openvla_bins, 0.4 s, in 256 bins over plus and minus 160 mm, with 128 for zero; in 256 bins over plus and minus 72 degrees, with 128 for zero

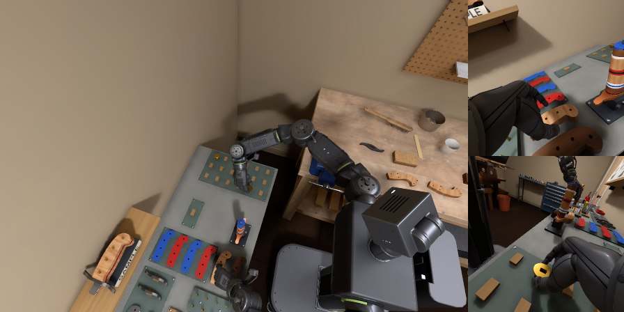R 73 151 1203, 41 59 70, -28 81 -52, 14, tips 13 20 104, 13 56 105, 5 36 60, -8 34 54, -18 33 49. L -27 425 957, 11 14 98, 93 34 -15, 24, tips 13 -14 104, 13 -64 106, 6 -36 62, -8 -34 55, -18 -33 50. Base. Camera 1122, -1 -51 -86

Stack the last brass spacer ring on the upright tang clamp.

124 126 92 128 141 149 0 128 129 128 128 127 128 128 128 125 128 128 126 129 128 127 128 128 128 128 128 128 75 128 128 128 128 128 128 128 128 128 128 128 128 128 128 128 128 128 128
